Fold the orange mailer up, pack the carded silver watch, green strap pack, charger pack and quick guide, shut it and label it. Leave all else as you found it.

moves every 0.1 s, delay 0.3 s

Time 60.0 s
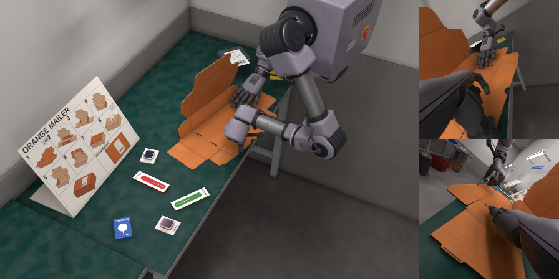C545 R547838639487598486440481422030t555604574i530643596m505655600r480645597l456622586e616768612 L530824570512599509508508401028t513483608i524423610m505456574r489460566l473462560e589754502

L498498499
hold
L499500499
Ri499492509
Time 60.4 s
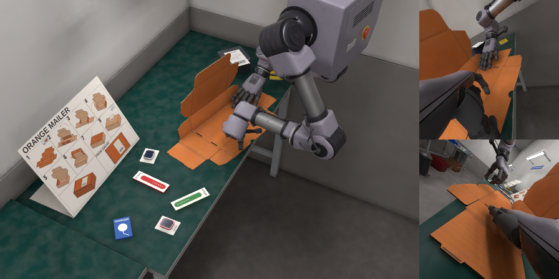C545 R547838639487598486440481422030t555604574i530643597m505655600r480645598l456622586e616768612 L529822571513599509509508401029t515484608i524423610m505456574r489460566l473462560e589754502

hold
hold
hold
Ri499492508 L500500499
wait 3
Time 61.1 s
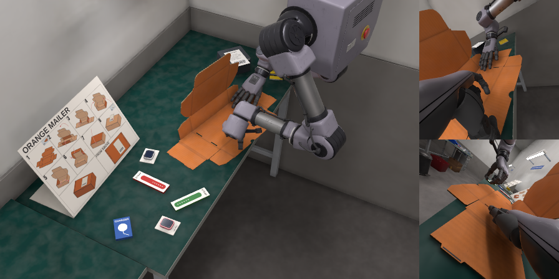C545 R547838639487598486440481422030t555604574i530643597m505655600r480645598l456622586e616768612 L530822571513599509509508401029t515484608i524423610m505456574r489460566l473462560e589754502

L509503491500501502500
L517507484501501503500
L516506485502501502500
L507503492
L501501497500500501500
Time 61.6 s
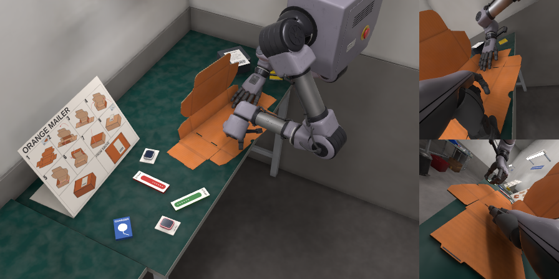C545 R547838639487598486440481422030t555604574i530643597m505655600r480645598l456622586e616768612 L532822569511599509508508401029t515484608i524423610m505456574r489460566l473462560e592751500

hold
Rm499471524
hold
Ri499491509 L498501499
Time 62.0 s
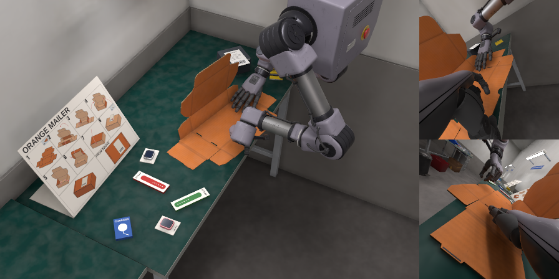C545 R547838639487598486440481422030t555604574i530643597m505655600r480645598l456622586e616768612 L535824567509599510508510401029t515484608i524423610m505456574r489460566l473462560e594749498

L495508500500501500500
L493516501500502500500
Rm499470524 L494516501
L497511500
L499505499
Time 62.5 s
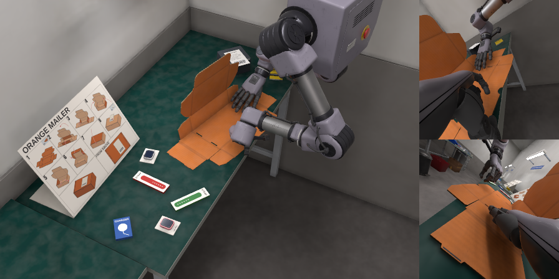C545 R547838639487598486440481422030t555604574i530643597m505655600r480645598l456622586e616768612 L534826567509599510507510401029t515484608i524423610m505456574r489460566l473462560e591751499

L498501499500500500500
L496501501t500500501
L494501504
L493500505t499500501
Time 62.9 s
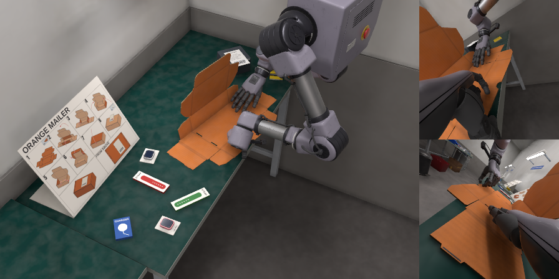C545 R547838639487598486440481422030t555604574i530643597m505655600r480645598l456622586e616768612 L533830568510599510506510401029t516484608i524423610m505456574r489460566l473462560e589752499

L493501505
L495501502
Rr501495504 L497501501
Lt497499500
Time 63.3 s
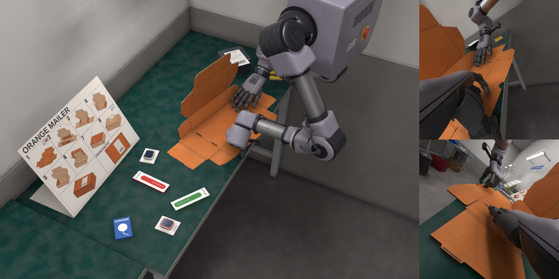C545 R547838639487598486440481422030t555604574i530643597m505655600r480645598l456622586e616768612 L531830569510599510506510401030t516484608i524423610m505456574r489460566l473462560e588754501

hold
Rr501496504 L498500500t496499500
Rr501497504 L498499500
L498498500
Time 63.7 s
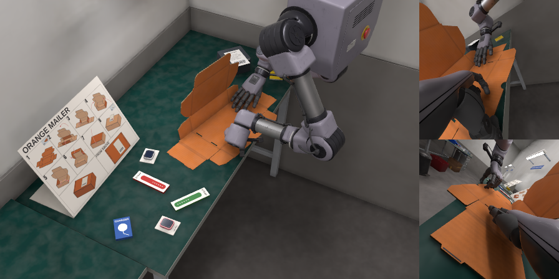C545 R547838639487598486440481422030t555604574i530643597m505655600r480644597l456622586e616768613 L531830570510599510506509401030t517485609i524423610m505456574r489460566l473462560e588754501

L498497500t496498500
Rr501495506 L498496500t496498499
L497495500500500499500
L496494500
L496493500499501500500t498498499
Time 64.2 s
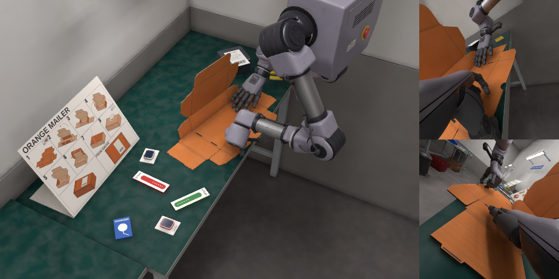C545 R547838639487598486440481422030t555604574i530643597m505655600r480644597l456622586e616768612 L531829570510599510506510401030t515485609i524423610m505456574r489460566l473462560e588754501

Rr501496505 L497493501499501500500
L497493501
L495491501500500499500
Rr501495505 L494489502499499499500t499497498
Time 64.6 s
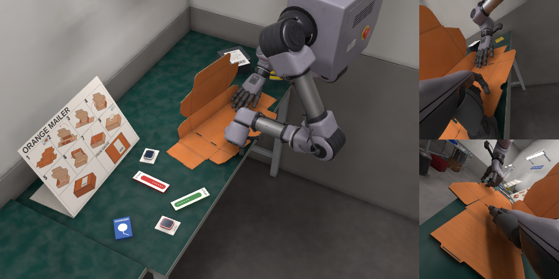C545 R547838639487598486440481423030t555604574i530643597m505655600r480645598l456622586e616768612 L531827570511599509506508401030t514485609i524423610m505456574r489460566l473462560e588754501

Rr501494505 L494488503499499499500t500497498
Rr501495505 L495488503499499499500
Rr501496504 L496492502
L497495502
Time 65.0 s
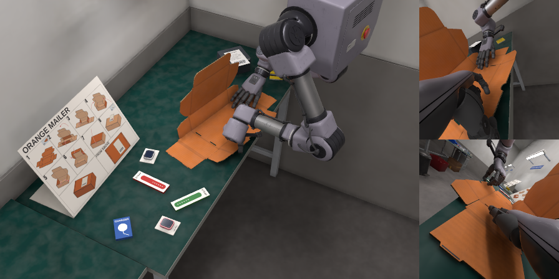C545 R547838639487598486440481423030t555604574i530643597m505655600r480644598l456622586e616768612 L530824570513599508507507401030t514485609i524423610m505456574r489460566l473462560e588754502

Lt501498498
hold
L499498500
hold
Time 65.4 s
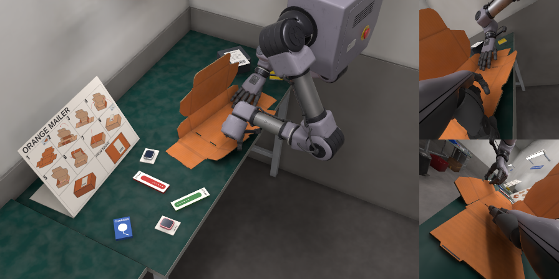C545 R547838639487598486440481423030t555604574i530643597m505655600r480644598l456622586e616768612 L529822571513599508508507401029t514484609i524423610m505456574r489460566l473462560e587755502

L498497501500499500500t501498498
L492489506500497500500
L484481512500495500500
L478480517500494500500t500498497
Rm499470524 L476484520500493500500
Rm499470524r501497504 L474489522501494500500
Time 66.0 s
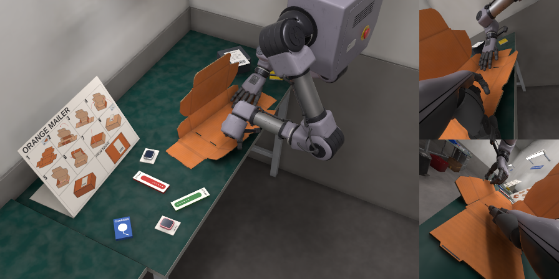C545 R547838639487598486439481423030t555604574i530643597m505655600r480644598l456622586e616768612 L527820572513599509510507401029t516484609i524423610m505456574r489460566l473462560e587755504

Rm499470524 L473495523501495501500t497499499
Rm499470524 L473499521501496501500t497500499
Rm499470524 L476504520502498501500t496501499
Rm499470524 L479514516
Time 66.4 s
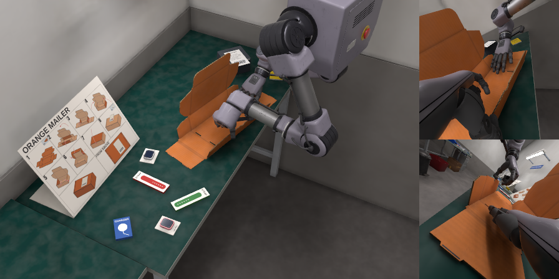C545 R547838639487598486439481423030t555604574i530643597m505655600r480645598l456622586e616768612 L518814580513599510519508402027t518482607i524423610m505456574r489460566l473462560e582760512

Rm499470524r501497503 L484521511502500501500
Rm499470524 L492516504t497501500
L497508499t498503500
Lt497504501
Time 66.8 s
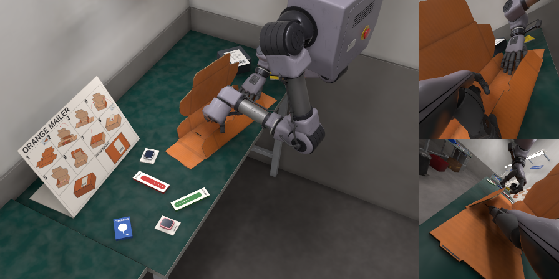C545 R547838639487598486440481423030t555604574i530643597m505655600r480645598l456622586e616768612 L509817589512599512522510403027t515482607i524423610m505456574r489460566l473462560e574764517

Rm499470524
Rm499470524
Ri498491510m499470524 Lt498503501
Rm499470524
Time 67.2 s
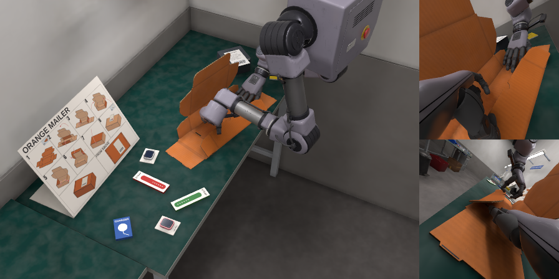C545 R547838639487598486440481423030t555604574i530643597m505655600r480645598l456622586e616768612 L508819590511598513522510403026t516481607i524423610m505456574r489460566l473462560e573764518

Rm499470524
Ri499492508m499470524
Ri499491509m499470524
Ri499492508m499470524
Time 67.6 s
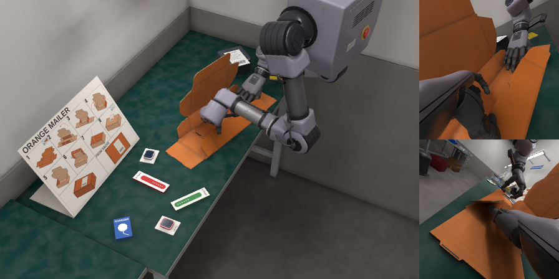C545 R547838639487598486440481423030t555604574i530643597m505655600r480645597l456622586e616768612 L508819589511599513522510403026t516481607i524423610m505456574r489460566l473462560e573764518

Ri499491509m499470524
Rm499470524
Rm499470524
Rm499470524 Lt497504501
Ri498490509m499470524
Rm499470524
Rm499470524
Rm499470524
Rm499470524
Rm499470524
Rm499470524
Ri498491510m499470524
Rm499470524
Ri498490510m499470524 Lt497504501
Rm499470524
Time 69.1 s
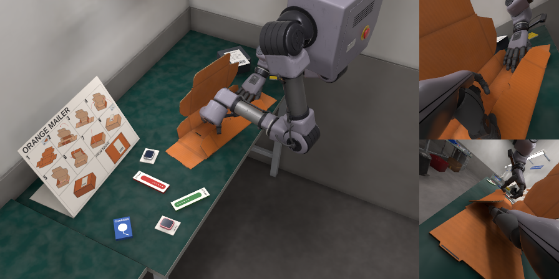C545 R546838639487598486440481423030t555604574i530643597m505655600r480644598l456622586e616768612 L508819590511599513522510403026t516481607i524423610m505456574r489460566l473462560e573764518

Rm499470524
Rm499470524
Rm499470524r501498503 Lt496505501
Rr501498503
Rm499470524
Rm499470524r501497503
Rm499470524r501497504 Lt497505501
Rr501497503 L502504497
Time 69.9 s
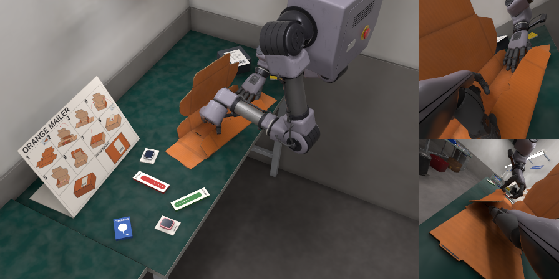C545 R547838639487598486440481423030t555604574i530643597m505655600r480645598l456622586e616768612 L508819590511599513522510403027t516481608i524423610m505456574r489460566l473462560e573764518

Rm499470523 L510493495498501501500t497506501
Rm499470523r501498502 L518482491496502502500t497506501i500499500
Rm499470523 L521476482497504502500t498506504i500496505
Ri498491509m499471523r501499501 L518480473499506501500t499510510i500495508
Rm499471523r501499500 L510483467500507500500t500515514i501491512
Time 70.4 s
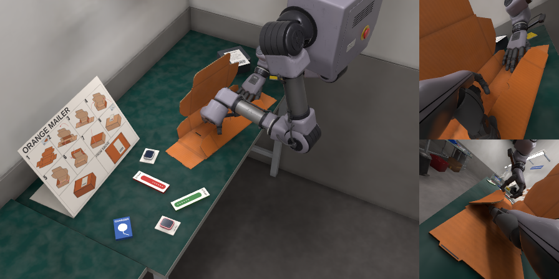C545 R546838639487598486440481422029t555604574i530643597m505654601r480644599l456622586e616768612 L510817588510599511521508403032t514487609i524423610m505456574r489460566l473462560e579762520

Rm499471523r501499500 L499483466500507500500t502511511i501492511
Rm499471523r501499500 L480486470500506501500t503504505i501492507
Ri498492509m499471523r501499499 L462491473500504502500t502502501i501490502
Rm499471523r501499499 L453493475500503503500t501506500i501491501
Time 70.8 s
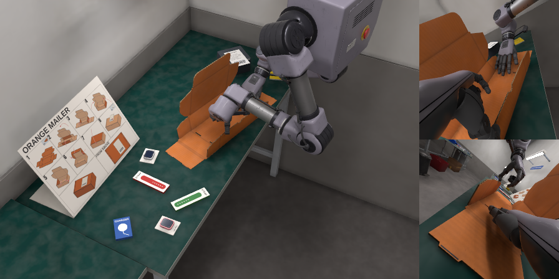C545 R546838639487598486440481423029t555604574i530643597m505654601r480644599l456622586e616768612 L516808578509599508513507401050t512500622i524414621m505456575r489460566l473462560e579759504

Rm499471523r501499498 L452493474500503503500t501509499i501491500
Ri498491509m499471523r500500497 L451494474500504504500t501507498i501493498
Ri498490510m499471523r501498499 L450494474500504504500t500504499
R500514497m499471523r500503496 L451494476500503503500
